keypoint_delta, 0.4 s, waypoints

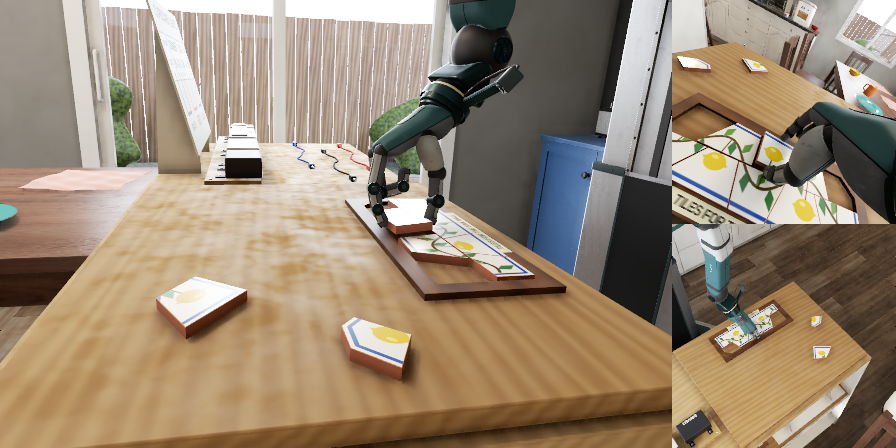R 89 158 567, 7 95 -29, -99 2 -15, 29, tips 15 16 124, 15 74 126, 7 44 67. Camera 203, 1 29 96, 100 -3 0

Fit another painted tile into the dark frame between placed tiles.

R496502496492501506520502509t501506499i500495499m500500500
